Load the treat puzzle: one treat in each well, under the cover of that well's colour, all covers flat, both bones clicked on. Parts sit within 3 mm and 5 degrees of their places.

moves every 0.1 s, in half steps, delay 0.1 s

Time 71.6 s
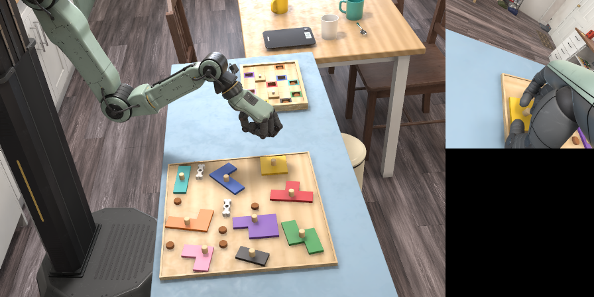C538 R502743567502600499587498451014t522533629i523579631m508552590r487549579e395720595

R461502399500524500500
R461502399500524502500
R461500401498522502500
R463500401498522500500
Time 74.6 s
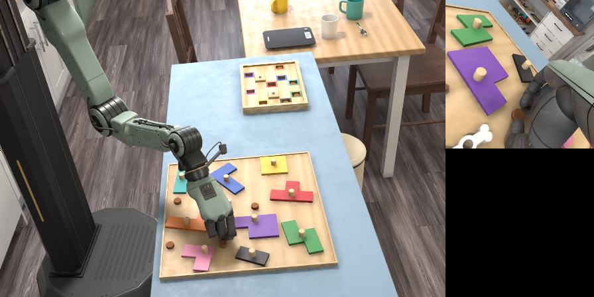C538 R474760492501600498545498411013t522534629i523578631m508552590r487549579e392717575

Ri501495500
Ri501495500
Rt500501500i501495500
Rt500502500i500497500
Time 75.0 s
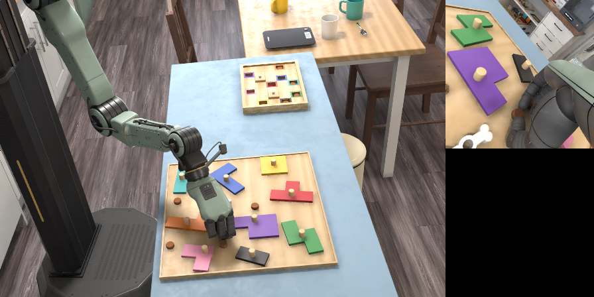C538 R474760492501600498545498411005t522538629i524572631m508552590r487549579e392717575

Rt500499499i500499499m500500499r500500499
Rm500500497r500500498
Rt500501499i500497499r500500497
Rm500500497
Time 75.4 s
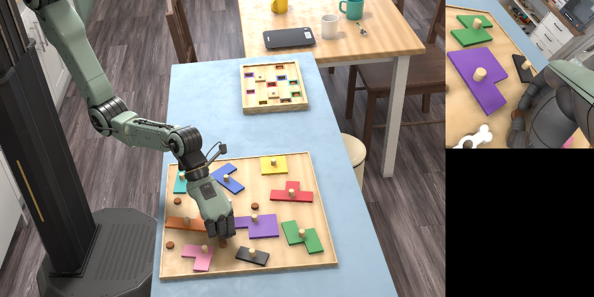C538 R474760492501600498545498411005t522537628i524571630m508552588r487549578e392717575

Rr500500498
Rm500500498
hold
R500498500
R500482500
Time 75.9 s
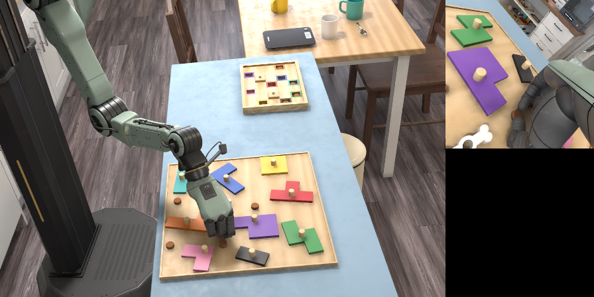C538 R474760492501600498545498411005t522538628i524570631m508552585r487549576e392717575

R502462502
R505442516500496500500
R509430533500492500500
R513442559500488500500
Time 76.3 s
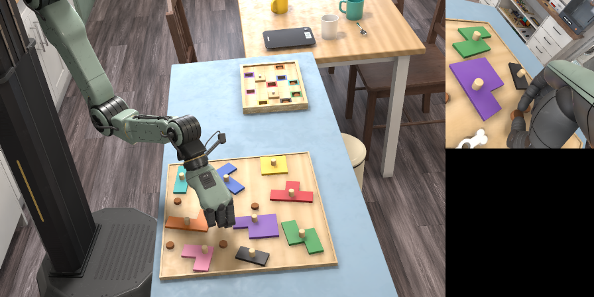C538 R475748496501600498548498412004t522538628i524570631m508552585r487549576e393717575

R519460583500484500500
R524478594500480502500
R527490600502478502500
R527498604502478500500
